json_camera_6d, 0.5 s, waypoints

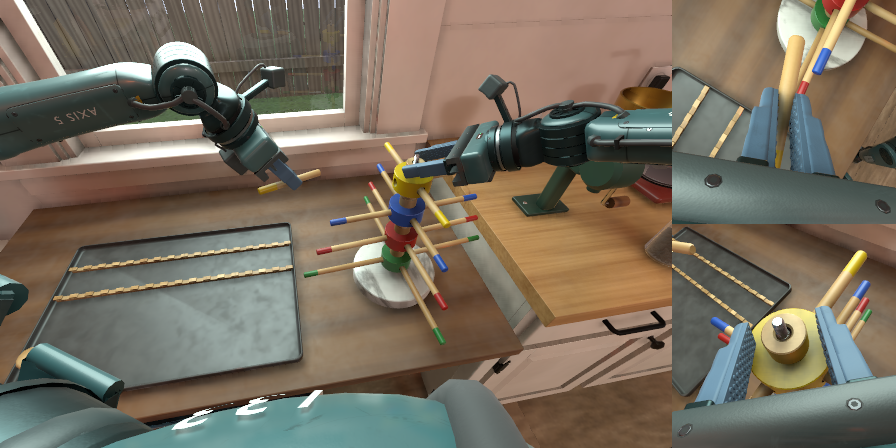R 138 -104 527, -74 3 68, 53 -60 60, 46. L -74 -75 512, 45 42 79, 50 62 -61, 11. Base. Head 21 45. Camera 619, 0 -71 -71
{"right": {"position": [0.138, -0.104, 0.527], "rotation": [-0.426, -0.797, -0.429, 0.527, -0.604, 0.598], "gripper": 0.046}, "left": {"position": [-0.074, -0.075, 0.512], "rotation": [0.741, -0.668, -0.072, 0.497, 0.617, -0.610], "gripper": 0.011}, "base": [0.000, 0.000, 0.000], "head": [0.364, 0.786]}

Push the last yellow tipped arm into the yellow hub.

{"right": {"position": [0.137, -0.104, 0.526], "rotation": [-0.443, -0.774, -0.451, 0.462, -0.629, 0.625], "gripper": 0.020}, "left": {"position": [0.027, -0.072, 0.515], "rotation": [0.817, -0.539, -0.203, 0.280, 0.679, -0.679], "gripper": 0.000}, "base": [0.000, 0.000, 0.000], "head": [0.361, 0.785]}
